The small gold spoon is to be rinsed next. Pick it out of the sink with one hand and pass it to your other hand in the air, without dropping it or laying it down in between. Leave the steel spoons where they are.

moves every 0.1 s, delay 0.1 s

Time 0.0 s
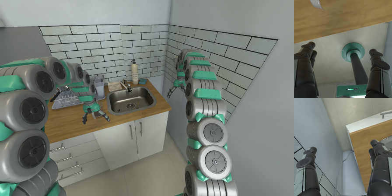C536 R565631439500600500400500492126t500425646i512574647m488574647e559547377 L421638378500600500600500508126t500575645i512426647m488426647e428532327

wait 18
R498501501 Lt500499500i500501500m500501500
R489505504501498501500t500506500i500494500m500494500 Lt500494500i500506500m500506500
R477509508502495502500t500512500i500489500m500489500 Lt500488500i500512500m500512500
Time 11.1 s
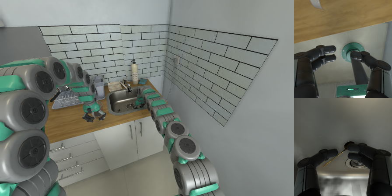C536 R482697475486595527412500453020t500481630i512517629m488518631e511610399 L421638378500600500600500508030t500525630i512477631m488477631e428532327

R500502496499498498500i500503503
R500502492498495497500
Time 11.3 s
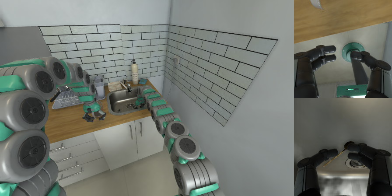C536 R482697475486595527412501452020t500481630i512517630m488518631e511610399 L421638378500600500600500508030t500525630i512477631m488477631e428532327

R498502485496492495500e491496497
R498502481495490493500i500504503
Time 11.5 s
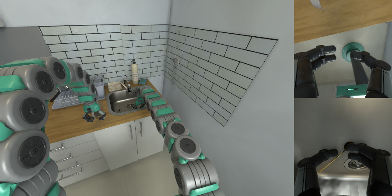C536 R482697472487596524415502447020t500481630i512517630m488518631e510609399 L421638378500600500600500508030t500525630i512477631m488477631e428532327

R496502479495489492500
R497502480495490493500
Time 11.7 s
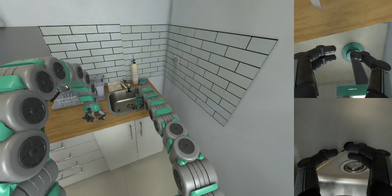C536 R481697469490597521418504443020t500481630i512517630m488518631e508608398 L421638378500600500600500508030t500525630i512477631m488477631e428532327

R497503483496492494500i500504503
R500502488497494496500i500504502 L500500500
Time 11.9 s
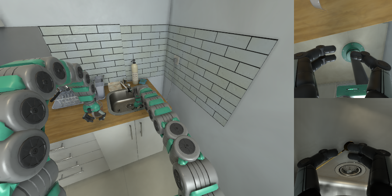C536 R480697465493598517423506437020t500481630i512518631m488518631e506607397 L421638378500600500600500508030t500525630i512477631m488477631e428532327

R500496494497499498500
R501491499498504500500
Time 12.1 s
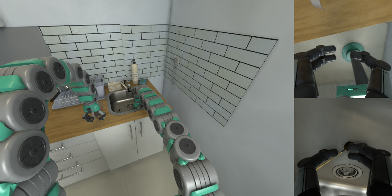C536 R481696463495599515424506435021t500481630i512520632m488518631e505606397 L421638378500600500600500508030t500525630i512477631m488477631e428532327

R502490503499509503500i500500499
R505493505499514504500i500498498
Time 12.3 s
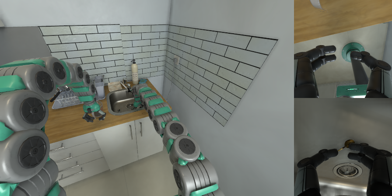C536 R481694464494599515421504439022t500481630i512521633m488518631e506604397 L421638378500600500600500508030t500525630i512477631m488477631e428532327

R506498505499516504500i500497498
R504501504499517505500
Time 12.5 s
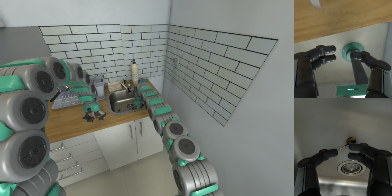C536 R482693464493599515416502446021t500481630i512520631m488518631e506604397 L421638378500600500600500508030t500525630i512477631m488477631e428532327

R503502503498518505500
R503502503498518504500
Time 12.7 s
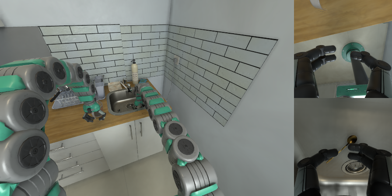C536 R482693465491599515410498457020t500481630i512518631m488518631e507605398 L421638378500600500600500508030t500525630i512477631m488477631e428532327

R502501502498518503500
R500499501498518503500
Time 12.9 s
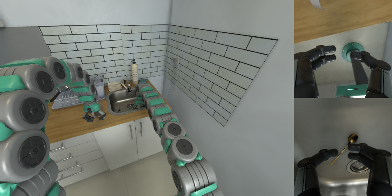C536 R483694466491599514404495472020t500481630i512518631m488518631e508606398 L421638378500600500600500508030t500525630i512477631m488477631e428532327

R501497500498518502500
R499495499498518501500
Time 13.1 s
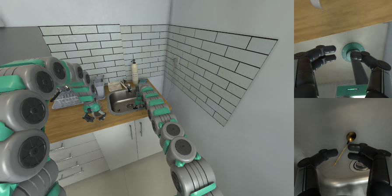C536 R483694466491599514401493485020t500481630i512518631m488518631e507606398 L421638378500600500600500508030t500525630i512477631m488477631e428532327

R497494498497518501500
R497494498497518501500
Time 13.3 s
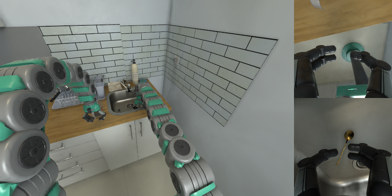C536 R483692465492599513400492499020t500481630i512518631m488518631e506606398 L421638378500600500600500508030t500525630i512477631m488477631e428532327

R499495500498516501500
R498496500499514501500
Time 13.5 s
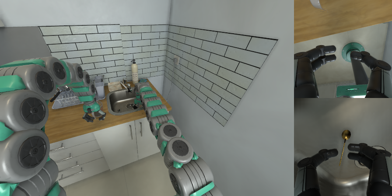C536 R482691465492599513401491511020t500481630i512518631m488518631e505606398 L421638378500600500600500508030t500525630i512477631m488477631e428532327

R499498500499511501500
R500500500499508501500
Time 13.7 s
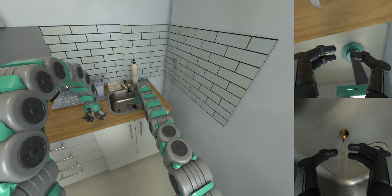C536 R482691465493599513402490519020t500481630i512518631m488518631e504606397 L421638378500600500600500508030t500525630i512477631m488477631e428532327

hold
R500501500500502501500
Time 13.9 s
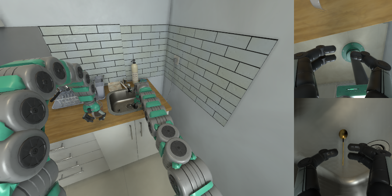C536 R482691465493599512403490523020t500481630i512518631m488518631e504607397 L421638378500600500600500508030t500525630i512477631m488477631e428532327

R500500500
R500500500500500500500
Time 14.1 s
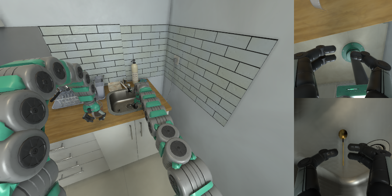C536 R482691465492599512403489523020t500481630i512518631m488518631e504607397 L421638378500600500600500508030t500525630i512477631m488477631e428532327

R500500501t500503500i500497500m500497500
R499505502499500501500t500502499i500498499m500498499
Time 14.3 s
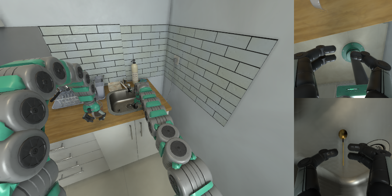C536 R482691465492599512403489523019t500481630i512518631m488518631e504607397 L421638378500600500600500508030t500525630i512477631m488477631e428532327

R499511503499501503500t500506496i500495497m500494497
R499516503499502503500t500501499i500499499m500498499
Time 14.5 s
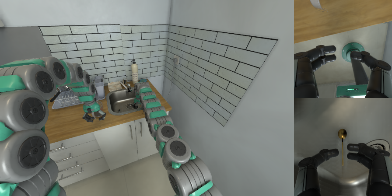C536 R482693466491599511404488524015t500483629i512516630m488515630e505610398 L421638378500600500600500508030t500525630i512477631m488477631e428532327

R498514503499502503500t500504498i500496499m500496499
R498510503499501503500t500499502i500501502m500501502
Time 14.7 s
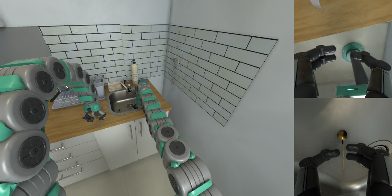C536 R481696467489599511404486525012t500485628i512514629m488514629e506615399 L421638378500600500600500508030t500525630i512477631m488477631e428532327

R499508501499501502500t500501500i500499500m500499500
Rt500498502i500501501m500502501
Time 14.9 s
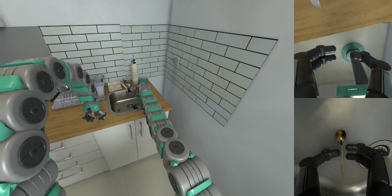C536 R481697467487599510405485526011t500485628i512514630m488513630e506617399 L421638378500600500600500508030t500525630i512477631m488477631e428532327

R500501501
Ri500501501
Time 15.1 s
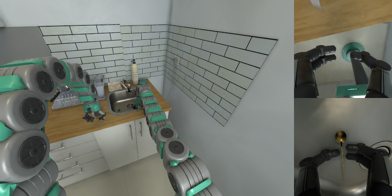C536 R481698467487599510405485526012t500485629i512514630m488514630e506619400 L421638378500600500600500508030t500525630i512477631m488477631e428532327

hold
Rt500502500i500498500m500497500
Rt500505500i500495500m500495500
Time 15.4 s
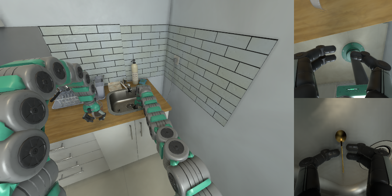C536 R481698467487599510405485526013t500485629i512515630m488515630e507619400 L421638378500600500600500508030t500525630i512477631m488477631e428532327

hold
Ri500495500m500495500
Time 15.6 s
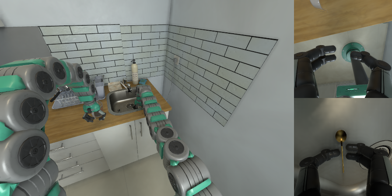C536 R481698467487599510405485526007t500488629i512512630m488512630e507619400 L421638378500600500600500508030t500525630i512477631m488477631e428532327

Rt500503500i500495500m500495500
Rt500503500i500495500m500495500
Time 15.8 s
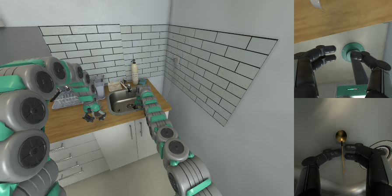C536 R481698467487599510405485526003t500489629i512509630m488509631e507619400 L421638378500600500600500508030t500525630i512477631m488477631e428532327

Rt500503500i500495500m500496500
R500501500t500499500i500500499m500500499
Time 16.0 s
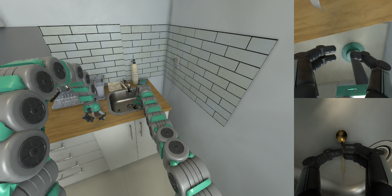C536 R481698467487599510405485526000t500491629i512507631m488506631e507619400 L421638378500600500600500508030t500525630i512477631m488477631e428532327

Rt500501498i500499498m500499498
Rt500502498i500498498m500498498
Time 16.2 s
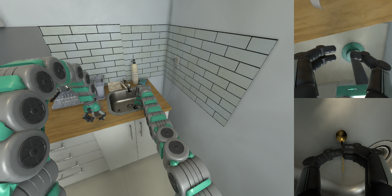C536 R481698467487599510405485526000t500490629i512507631m488507630e507619400 L421638378500600500600500508030t500525630i512477631m488477631e428532327

Ri500498499m500499500
Rm500498500
hold
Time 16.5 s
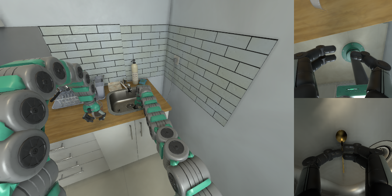C536 R481698467487599510405485526000t500491628i512507630m488506630e507619400 L421638378500600500600500508030t500525630i512477631m488477631e428532327

Ri500498499
hold
R500500500 L500500501
R500494499 L501499505500500498500
R500487497500499501500 L503498510501499496500
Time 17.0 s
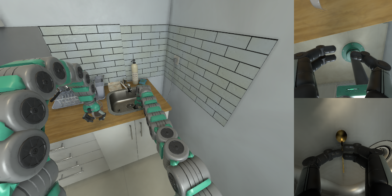C536 R481698467487599510405485526000t500491628i512507630m488506630e507618400 L421638379500600500600500508030t500525630i512477631m488477631e427532327

R498477492499498503500m500498499 L506496517502499493500
R496470487498496505500t500502500i500498500m500498499 L508495523503498490500
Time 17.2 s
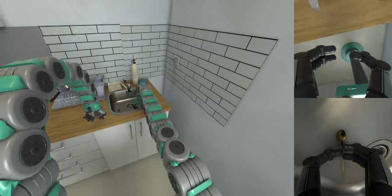C536 R481695466486599510405484526000t500491628i512506630m488506630e507610399 L422637381504600501600496509030t500525630i512477631m488477631e425533329

R491461482497493509500t500502499 L511495529503498487500
R487458476496490512500 L513495534503497485500
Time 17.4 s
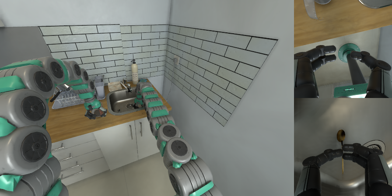C536 R480688463481598509405480523000t500492628i512506630m488505630e510600398 L424636387512599503599488510030t500525630i512477631m488477631e421535332

R483458472495489514500t500503499i500497499m500497499 L514493539504497484500
R481457471496488515500 L515493540504497483500
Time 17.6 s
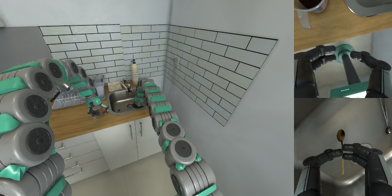C536 R476679457472596505405472516000t500492629i512506630m488505630e513590395 L427634394523597504597477512030t500525630i512477631m488477631e417539336

R481458471496488516500 L515494540504497482500
R481459470497488516500i500497498 L515492542504497482500
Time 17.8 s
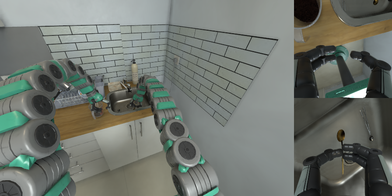C536 R472670451462592501408462509000t500492629i512506631m488505631e517583393 L430633402534594507593465513030t500525630i512477631m488477631e413544341

R480458470497489516500 L514493541504497482500
R480457469498489517500 L514492541504497482500
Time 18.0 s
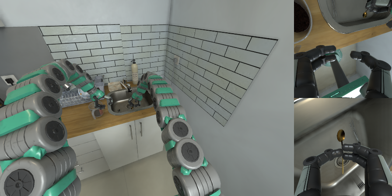C536 R469664446454589497411455504000t500492629i512506631m488505631e518579392 L433631409543590509589456514030t500525630i512477631m488477631e412547344

R482456470499489517500 L514493541503497482500
R483456470499490516500 L515492540503497483500e494540528
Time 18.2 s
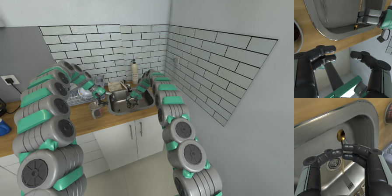C536 R465655440445583493417445498000t500492629i512506631m488505631e521573389 L436629417554584512582445514030t500525630i512477631m488477631e410555350

R484460473499491515500 L515495537503497484500e492537525
R485464475499491514500 L514497532503497485500e490533521
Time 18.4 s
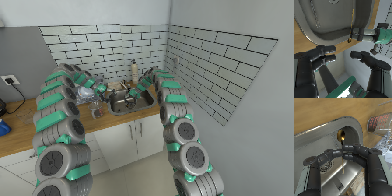C536 R461646433437577489424436493000t500492629i512506631m488505631e524568386 L439627426563577513575436515030t500525630i512477631m488477631e409563356

R488474480500493512500 L515500524503498489500e494527516
R491482485500495509500 L513503516502499492500e498520511
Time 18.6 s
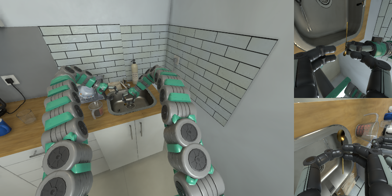C536 R457637427429569485432427488000t500492629i512506631m488505631e527564382 L443626434571568516567427515030t500525630i512477631m488477631e407573362

R495489492 L509503509
hold
